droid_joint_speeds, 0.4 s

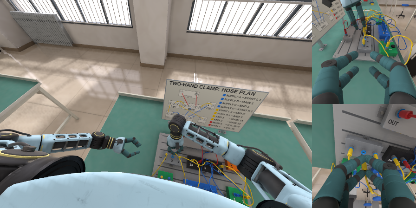R joints 34 24 -73 100 54 -100 145, 286 -63 128, -30 -9 -95, 27 -96 0, 0, tips 19 -2 131, 19 7 132, -19 10 132, -19 -5 131. L joints 13 71 -76 104 160 -35 -50, 251 149 137, 7 -91 -42, -100 -8 0, 22, tips 19 19 131, 19 -19 131, -19 -19 131, -19 18 130. Torso joints 901. Base. Camera 125 15 780, 58 11 -81, 18 -98 0

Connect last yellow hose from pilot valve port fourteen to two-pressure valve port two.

[-0.02, -0.02, -0.01, -0.05, -0.03, 0.03, 0.01, 1.00, 0.000, 0.007, -0.008, 0.000, -0.008, -0.013, 0.000, -0.006, -0.011, 0.000, 0.006, -0.013, 0.00, 0.00, 0.00, 0.00, 0.00, 0.00, 0.00, 0.80, 0.000, 0.000, 0.000, 0.000, 0.000, 0.000, 0.000, 0.000, 0.000, 0.000, 0.000, 0.000, 0.000, 0.000, 0.000, 0.000]
